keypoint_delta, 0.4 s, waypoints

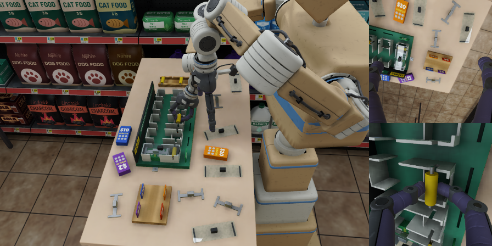R -82 978 963, -38 93 5, 92 38 -10, 11, tips 0 -13 145, 0 14 146. L 24 639 662, 0 100 0, 19 0 -98, 126, tips 0 75 146, 0 -74 147. Base. Camera 1051, -4 72 69, 100 6 0

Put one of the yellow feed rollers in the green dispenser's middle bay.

R500511499510504500490496502t500515493i500477489 L500500500 B500500500
